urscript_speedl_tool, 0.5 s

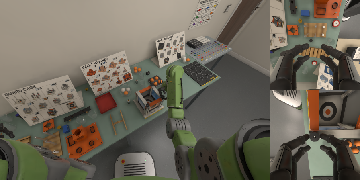R 231 680 434, 1 100 0, -50 1 87, 27, tips 18 -22 146, 18 22 146, -18 22 147, -18 -22 146. L -627 565 86, 1 100 0, 52 0 -86, 30, tips 18 23 146, 18 -23 147, -18 -23 147, -18 23 146. Base. Camera 849, 0 81 58, 100 0 0

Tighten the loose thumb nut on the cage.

speedl(in_tool([0.000, -0.005, 0.000, 0.00, 0.01, 0.28]), a=5) # right
rq_move(243) # right
set_thumb([0.000, 0.040, -0.019]) # right
set_index([0.000, -0.058, -0.033]) # right
set_middle([0.000, -0.058, -0.031]) # right
set_ring([0.000, 0.054, -0.029]) # right
speedl(in_tool([0.000, 0.000, 0.000, 0.00, 0.00, 0.00]), a=5) # left
rq_move(193) # left
set_thumb([0.000, 0.000, 0.000]) # left
set_index([0.000, 0.000, 0.000]) # left
set_middle([0.000, 0.000, 0.000]) # left
set_ring([0.000, 0.000, 0.000]) # left
set_base([0.000, 0.000, 0.000])
